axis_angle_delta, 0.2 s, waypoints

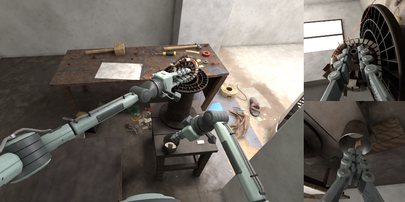R 521 -144 470, 28 38 -88, -74 67 5, 0. L 697 -201 677, 58 -80 -15, -20 3 -98, 15. Camera 148 -8 1091, 70 -7 -71, -9 -100 0

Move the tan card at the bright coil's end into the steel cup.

right position: 0.5 0.7 -2.4; rotation: -0.45 -0.74 -0.50 0.1
left position: 0.1 0.1 0.1; rotation: -0.65 -0.50 0.57 0.4; gripper: 0.0
